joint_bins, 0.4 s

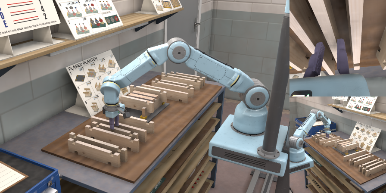R joints -30 55 4 71 -21 64 17, 601 342 84, 0 0 -100, -1 100 0, 27. Torso joints 579. Base. Camera -176 1446 795, 45 -81 -39, -88 -48 0

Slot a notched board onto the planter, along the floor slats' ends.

129 137 128 131 131 114 132 95 128 128 128 128
